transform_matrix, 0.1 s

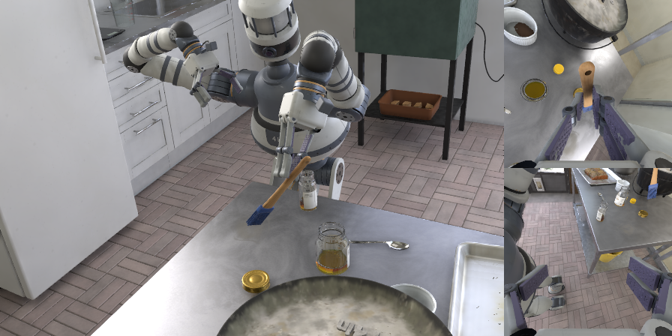R 250 -70 189, 23 70 -68, 97 -22 10, 120. L 627 331 238, 64 0 -77, 62 -59 51, 15. Camera 1453 791 778, -73 -48 -49, -50 86 -9
right matrix: 0.080 0.971 0.225 0.250 0.683 -0.218 0.697 -0.070 0.726 0.098 -0.681 0.189; gripper: 0.120
left matrix: 0.454 0.624 0.636 0.627 0.808 -0.589 0.001 0.331 0.375 0.514 -0.772 0.238; gripper: 0.015

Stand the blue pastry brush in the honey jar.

right matrix: 0.080 0.971 0.226 0.250 0.683 -0.219 0.697 -0.070 0.726 0.098 -0.681 0.189
left matrix: 0.583 0.519 0.626 0.613 0.613 -0.786 0.081 0.362 0.534 0.336 -0.776 0.263; gripper: 0.012
